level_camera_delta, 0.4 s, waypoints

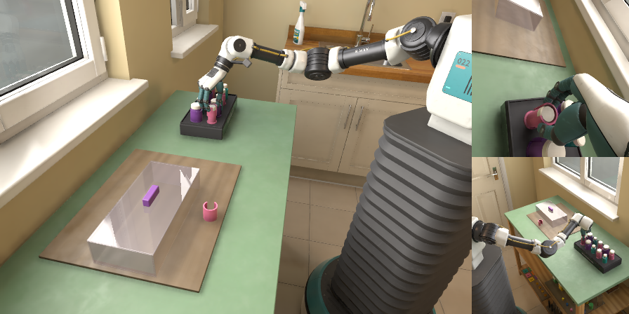R -65 500 1093, 0 100 -1, -74 -1 -67, 31, tips 15 22 124, 24 68 125, 6 68 125, -10 42 56, -22 42 51. Base. Camera 616, 3 55 83, 100 -5 0

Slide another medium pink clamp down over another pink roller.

R500524500500500500485t501513497i499493498m500495498r500500501l501499501 B500500500
